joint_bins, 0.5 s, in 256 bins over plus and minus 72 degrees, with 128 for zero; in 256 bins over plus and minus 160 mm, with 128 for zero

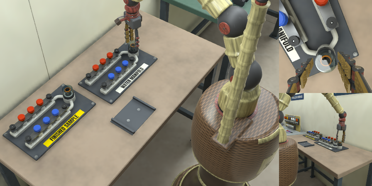R joints 3 27 29 77 0 47 104, 676 -34 977, 0 0 -100, 96 -29 0, 58. Torso joints 286. Base. Camera -358 1042 2297, 44 -48 -76, -74 -67 0

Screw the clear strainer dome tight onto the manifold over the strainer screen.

128 129 128 127 128 128 24 112 128 128 128 128
